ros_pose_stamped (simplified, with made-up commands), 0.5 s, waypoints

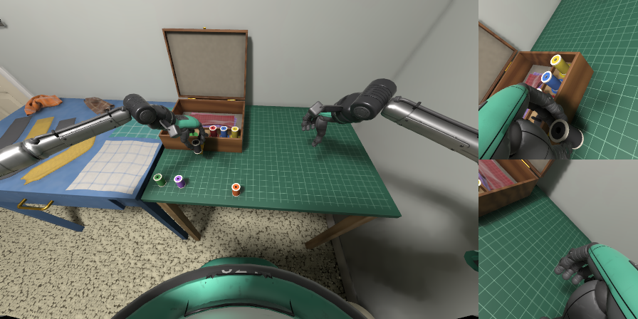R 504 -239 174, 1 0 -100, 99 14 1, 60, tips 15 9 124, 21 84 125, 4 85 126, -13 85 122, -28 87 110. L 512 160 123, 1 0 -100, -76 65 -1, 21, tips 15 -29 124, 24 -66 125, 6 -65 125, -10 -42 56, -22 -42 51. Base. Head 0 48. Camera 108 0 548, 61 0 -79, 0 -100 0
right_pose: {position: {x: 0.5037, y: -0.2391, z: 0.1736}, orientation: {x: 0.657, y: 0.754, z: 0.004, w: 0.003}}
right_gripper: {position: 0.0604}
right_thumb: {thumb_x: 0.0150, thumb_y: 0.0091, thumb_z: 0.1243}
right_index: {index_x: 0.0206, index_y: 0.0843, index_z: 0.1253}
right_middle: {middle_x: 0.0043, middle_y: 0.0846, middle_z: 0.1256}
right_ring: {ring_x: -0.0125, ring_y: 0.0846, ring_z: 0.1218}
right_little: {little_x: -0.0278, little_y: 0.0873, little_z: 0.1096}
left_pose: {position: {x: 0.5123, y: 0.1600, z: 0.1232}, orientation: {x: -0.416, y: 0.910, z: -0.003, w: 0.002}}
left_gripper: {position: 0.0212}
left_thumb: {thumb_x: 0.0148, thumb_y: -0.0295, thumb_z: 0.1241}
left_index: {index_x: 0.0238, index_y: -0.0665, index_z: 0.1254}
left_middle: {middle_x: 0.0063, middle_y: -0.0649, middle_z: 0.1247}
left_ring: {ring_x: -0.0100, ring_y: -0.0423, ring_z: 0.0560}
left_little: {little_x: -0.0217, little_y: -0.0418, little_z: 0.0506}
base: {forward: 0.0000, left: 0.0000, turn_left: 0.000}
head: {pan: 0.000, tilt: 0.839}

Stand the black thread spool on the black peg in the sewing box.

right_pose: {position: {x: 0.5039, y: -0.2391, z: 0.1735}, orientation: {x: 0.657, y: 0.754, z: 0.004, w: 0.003}}
right_gripper: {position: 0.0601}
right_index: {index_x: 0.0206, index_y: 0.0845, index_z: 0.1253}
right_middle: {middle_x: 0.0043, middle_y: 0.0848, middle_z: 0.1257}
right_ring: {ring_x: -0.0125, ring_y: 0.0848, ring_z: 0.1218}
left_pose: {position: {x: 0.5616, y: 0.1598, z: 0.1439}, orientation: {x: -0.557, y: 0.830, z: -0.011, w: 0.008}}
left_gripper: {position: 0.0065}
left_thumb: {thumb_x: 0.0170, thumb_y: -0.0497, thumb_z: 0.1181}
left_index: {index_x: 0.0226, index_y: -0.0556, index_z: 0.1222}
left_middle: {middle_x: 0.0059, middle_y: -0.0563, middle_z: 0.1211}
left_ring: {ring_x: -0.0105, ring_y: -0.0419, ring_z: 0.0567}
left_little: {little_x: -0.0213, little_y: -0.0418, little_z: 0.0506}
